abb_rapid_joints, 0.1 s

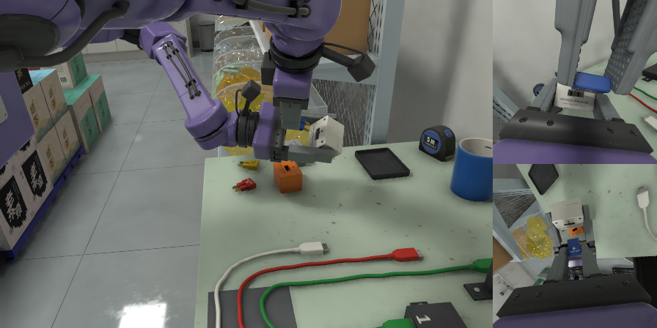R joints 113 6 62 70 125 60 46, 565 109 196, 4 51 -86, -27 -82 -50, 27. L joints 85 48 65 111 -44 62 71, 628 127 138, 96 -26 -9, -27 -83 -50, 64. Torso joints 741. Camera 469 -475 439, 2 87 -49, 100 -6 -6
T_ROB_R: MoveAbsJ [113.3,5.7,62.1,69.6,124.7,59.9,45.5], vmax, fine, tool0;
T_ROB_R: g_MoveTo 26.8;
T_ROB_L: MoveAbsJ [85.3,48.0,65.0,110.7,-44.2,62.5,71.1], vmax, fine, tool0;
T_ROB_L: g_MoveTo 63.7;
Set_torso [741.3];

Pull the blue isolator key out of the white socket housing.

T_ROB_R: MoveAbsJ [116.3,12.2,62.2,74.9,124.2,61.8,43.0], vmax, fine, tool0;
T_ROB_R: g_MoveTo 0.0;
T_ROB_L: MoveAbsJ [85.3,47.9,65.0,110.7,-44.2,62.5,71.1], vmax, fine, tool0;
T_ROB_L: g_MoveTo 53.7;
